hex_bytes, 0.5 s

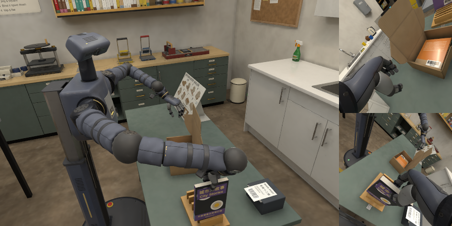R 112 631 595, 0 100 0, -36 0 93, 10, tips 17 32 124, 21 58 123, 9 56 127, -12 55 121, -28 56 110. L 1 686 1249, 15 98 -8, -86 17 48, 36, tips 15 -22 124, 21 -72 125, 4 -72 125, -13 -73 122, -27 -75 109. Base. Camera 1664, -3 47 88, 100 6 0

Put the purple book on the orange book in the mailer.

7F8B845CB8087F88DDFFF8008008008008008008087F27FA800800800800800800800800800800800800A12800800800800800800800800800800800800800800800800800800
